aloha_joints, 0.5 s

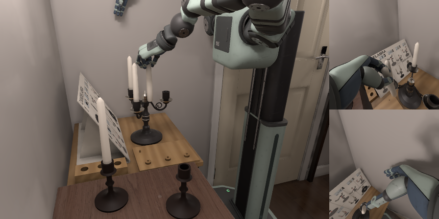R joints 170 -1 14 95 38 -50 67, 517 -204 539, 32 33 -89, 20 -94 -28, 81, tips 13 -10 103, 18 89 104, 3 90 105, -11 90 102. L joints 120 54 71 138 43 18 -1, 426 65 351, -3 -58 -81, -100 7 -1, 11, tips 13 -26 104, 20 -48 105, 5 -51 105, -8 -36 47. Torso joints 806. Base. Camera 515 884 515, -16 -91 -38, -98 18 -1
[2.096, 0.948, 1.233, 2.401, 0.749, 0.308, -0.026, 0.13, 0.013, -0.026, 0.104, 0.020, -0.048, 0.105, 0.005, -0.051, 0.105, -0.008, -0.036, 0.047, 2.971, -0.023, 0.245, 1.660, 0.665, -0.873, 1.177, 1.00, 0.013, -0.010, 0.103, 0.018, 0.089, 0.104, 0.003, 0.090, 0.105, -0.011, 0.090, 0.102, 0.806, 0.000, 0.000, 0.000]

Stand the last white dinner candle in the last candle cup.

[2.118, 0.631, 1.334, 2.470, 0.750, 0.342, 0.174, 0.00, 0.015, -0.040, 0.100, 0.018, -0.041, 0.103, 0.005, -0.044, 0.102, -0.008, -0.035, 0.047, 2.971, -0.024, 0.244, 1.658, 0.665, -0.876, 1.175, 1.00, 0.013, -0.010, 0.103, 0.018, 0.089, 0.104, 0.003, 0.090, 0.105, -0.011, 0.090, 0.102, 0.805, 0.000, 0.000, 0.000]
